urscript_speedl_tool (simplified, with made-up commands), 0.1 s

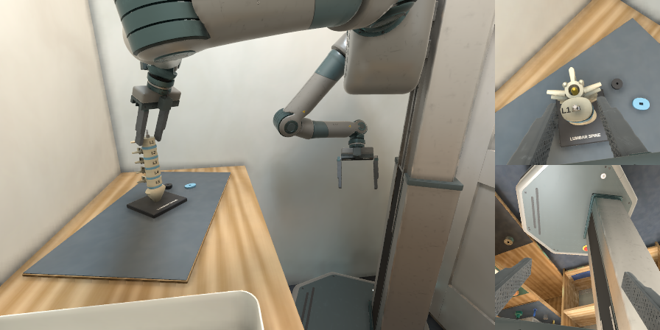R 462 425 981, -10 85 -52, 92 -12 -37, 128. L -309 155 755, -39 88 25, 54 0 84, 56. Base. Camera 1192, -1 31 95, 100 2 0

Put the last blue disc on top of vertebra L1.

right: speedl(in_tool([0.000, 0.000, 0.000, 0.00, 0.00, 0.00]), a=5)
right: rq_move(0)
left: speedl(in_tool([-0.152, 0.080, 0.001, -0.04, 0.08, 0.03]), a=5)
left: rq_move(144)
set_base([0.000, 0.000, 0.00])
